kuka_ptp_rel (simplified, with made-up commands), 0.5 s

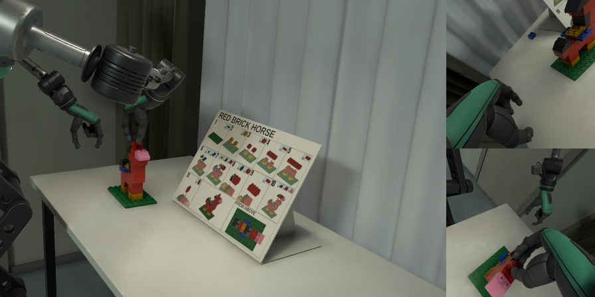R joints 68 29 -80 86 103 -66 -64, 419 15 190, -1 3 -100, -37 93 3, 11, tips 15 33 125, 24 60 125, 7 58 125, -10 43 56, -22 42 51. L joints 29 84 -70 127 18 -38 66, 351 274 107, 0 0 -100, -98 19 0, 28, tips 15 -17 124, 15 -77 125, 7 -44 74, -10 -40 66, -21 -39 60. Torso joints 341. Camera -11 -1219 537, 48 83 -27, 87 -49 6

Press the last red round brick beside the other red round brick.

R: PTP_REL {A1 0.74, A2 13.77, A3 -0.04, A4 20.85, A5 -0.37, A6 1.64, A7 7.93}
R: GRIP(59.7)
R: SET_thumb({thumb_x -0.1, thumb_y -24.0, thumb_z 0.1})
R: SET_index({index_x 0.2, index_y 23.5, index_z 0.0})
R: SET_middle({middle_x 0.0, middle_y 25.3, middle_z 0.2})
R: SET_ring({ring_x 0.2, ring_y -2.4, ring_z 7.5})
R: SET_little({little_x 0.4, little_y -1.8, little_z 6.5})
L: PTP_REL {A1 -0.04, A2 -0.05, A3 -0.02, A4 -0.07, A5 -0.08, A6 0.03, A7 0.04}
L: GRIP(28.0)
